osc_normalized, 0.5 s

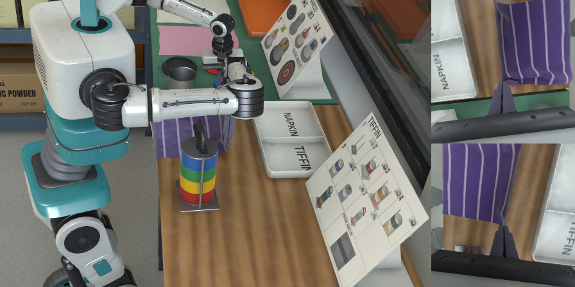R 456 -43 69, -1 1 -100, 95 -30 -1, 2. L 536 171 80, 6 -4 -100, -95 31 -7, 2. Base. Camera -258 -1398 1222, 36 71 -61, 91 -40 7

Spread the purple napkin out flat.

[0.286, -0.092, -0.244, 0.000, 0.000, 0.000, 1.00, 0.315, -0.106, -0.293, -0.006, -0.049, 0.012, 1.00, 0.000, 0.000, 0.000]
